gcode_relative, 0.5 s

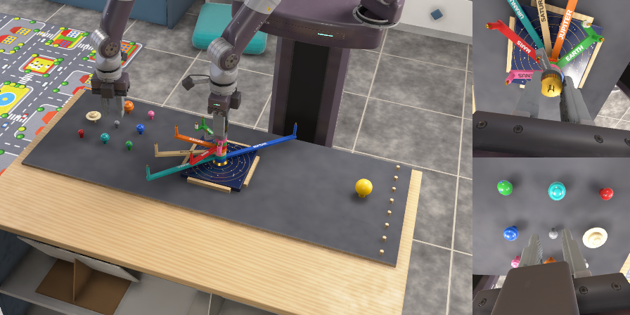R 422 -453 82, 0 1 -100, 25 -97 -1, 31. L 447 -123 144, 0 0 -100, -100 -6 0, 28. Base. Camera 1635 268 1156, -72 -21 -67, -32 95 5

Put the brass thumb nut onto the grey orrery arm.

T2 G91 G1 X0.0 Y-0.1 Z-0.2 A0.2 B0.0 C-60.8 S0.0
